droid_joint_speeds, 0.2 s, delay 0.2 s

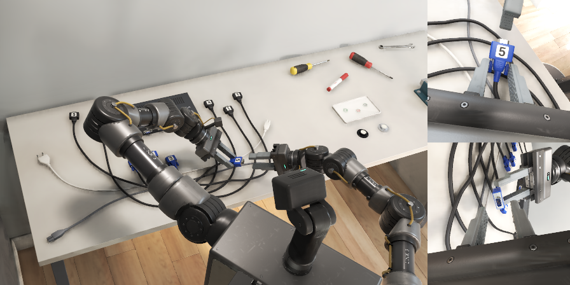R joints 81 -10 -89 68 -30 23 -22, 462 303 88, -28 87 -41, -13 39 91, 36. L joints -26 104 2 114 -18 36 -118, 438 379 62, 25 -77 -59, -95 -31 0, 29. Torso joints 641. Camera -589 -78 1404, 59 30 -75, 54 -83 9

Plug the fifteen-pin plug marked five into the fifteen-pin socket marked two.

[-0.07, -0.20, -0.05, -0.25, 0.04, 0.04, -0.04, 0.76, -0.02, 0.02, 0.03, 0.02, 0.01, -0.03, 0.03, 0.82, 0.000]
